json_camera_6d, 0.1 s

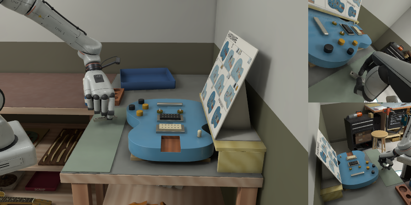R -190 64 1227, 0 94 35, 39 33 -86, 0, tips 24 51 155, 26 81 157, 9 63 89, -14 61 79, -31 59 73. Base. Camera 512, 0 -94 -35
{"arm": {"position": [-0.190, 0.064, 1.227], "rotation": [0.922, -0.137, 0.361, 0.386, 0.326, -0.863], "gripper": 0.000, "thumb": [0.024, 0.051, 0.155], "index": [0.026, 0.081, 0.157], "middle": [0.009, 0.063, 0.089], "ring": [-0.014, 0.061, 0.079], "little": [-0.031, 0.059, 0.073]}, "base": [0.000, 0.000, 0.000]}

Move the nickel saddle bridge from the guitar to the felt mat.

{"arm": {"position": [-0.189, 0.067, 1.229], "rotation": [0.923, -0.137, 0.360, 0.385, 0.328, -0.863], "gripper": 0.000, "thumb": [0.025, 0.058, 0.152], "index": [0.027, 0.075, 0.154], "middle": [0.009, 0.063, 0.090], "ring": [-0.015, 0.062, 0.079], "little": [-0.030, 0.059, 0.073]}, "base": [0.000, 0.000, 0.000]}
